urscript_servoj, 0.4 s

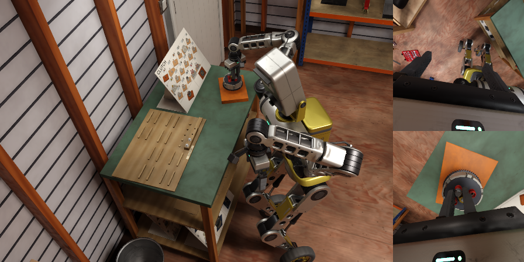R joints 70 140 -85 113 101 -77 -139, 84 -577 130, -1 1 -100, 94 35 0, 18. L joints 7 142 28 95 -31 109 -153, 283 287 466, 0 0 -100, 0 -100 0, 110. Torso joints 371. Base. Camera 550 981 1527, -9 -66 -75, -97 24 -10
servoj([1.2249, 2.4491, -1.4859, 1.9667, 1.7670, -1.3517, -2.4185]) # right
rq_move(214) # right
servoj([0.1168, 2.4812, 0.4912, 1.6575, -0.5354, 1.8977, -2.6775]) # left
rq_move(0) # left
set_torso([0.371])
set_base([0.000, 0.000, 0.0000])

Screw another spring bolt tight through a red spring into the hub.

servoj([1.2198, 2.4503, -1.4864, 1.9637, 1.7742, -1.3475, -2.3682]) # right
rq_move(239) # right
